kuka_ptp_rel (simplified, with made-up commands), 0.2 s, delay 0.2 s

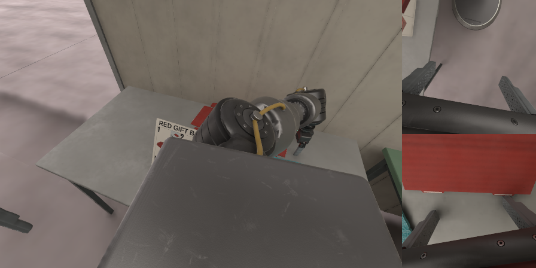R joints 116 131 -146 22 -58 25 -8, -257 -749 812, -1 0 -100, 7 -100 0, 110. L joints 135 1 -86 117 -69 41 -145, 315 -14 1275, 0 0 -100, 0 100 0, 110. Torso joints 827. Base. Head -75 48. Camera 70 -76 1521, 17 -65 -74, -97 -26 0

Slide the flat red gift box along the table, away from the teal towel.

R: PTP_REL {A1 -0.11, A2 0.07, A3 0.70, A4 0.31, A5 -0.30, A6 -0.67, A7 -0.15}
L: PTP_REL {A1 -0.09, A2 -0.03, A3 -0.24, A4 -0.28, A5 -0.05, A6 -0.02, A7 -0.38}
SET_base({forward 9.3, left 0.0, turn_left -0.01})
